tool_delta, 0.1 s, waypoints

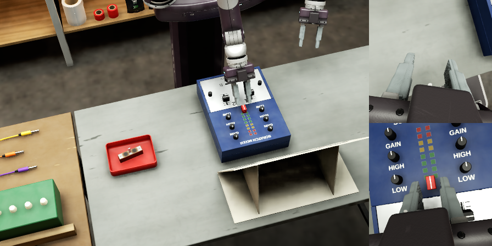R 143 1370 1076, 14 82 -56, -97 0 -25, 29. L 391 1332 1295, -10 82 -56, -98 0 18, 47. Base. Camera 1492, -3 81 58, 100 4 0

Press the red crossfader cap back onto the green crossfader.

R503499522500501499500 L500500500 B500501500
